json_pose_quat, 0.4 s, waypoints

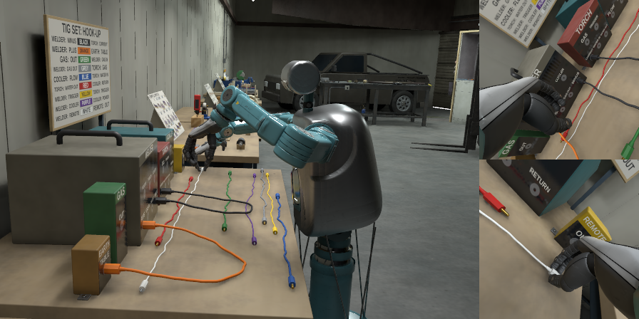R 563 -446 815, 2 -6 -100, 100 -1 2, 9, tips 15 33 124, 24 56 125, 6 57 125. L 486 302 1013, 4 13 -99, -96 27 0, 27, tips 15 -26 124, 24 -68 125, 6 -68 125. Base. Camera 330 1707 1324, 2 -98 -21, -100 -3 3
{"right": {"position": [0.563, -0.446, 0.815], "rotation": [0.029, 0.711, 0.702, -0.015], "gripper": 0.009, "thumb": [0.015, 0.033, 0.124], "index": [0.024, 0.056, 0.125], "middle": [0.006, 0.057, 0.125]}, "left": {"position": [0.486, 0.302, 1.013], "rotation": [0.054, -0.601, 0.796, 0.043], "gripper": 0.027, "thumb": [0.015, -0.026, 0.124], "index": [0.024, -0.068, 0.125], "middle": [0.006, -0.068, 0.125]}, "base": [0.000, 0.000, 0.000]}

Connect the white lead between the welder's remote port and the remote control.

{"right": {"position": [0.559, -0.454, 0.841], "gripper": 0.000, "thumb": [0.017, 0.051, 0.117], "index": [0.022, 0.045, 0.121], "middle": [0.006, 0.048, 0.121]}, "left": {"position": [0.494, 0.345, 1.003], "rotation": [0.054, -0.617, 0.785, 0.040], "thumb": [0.015, -0.025, 0.124]}}
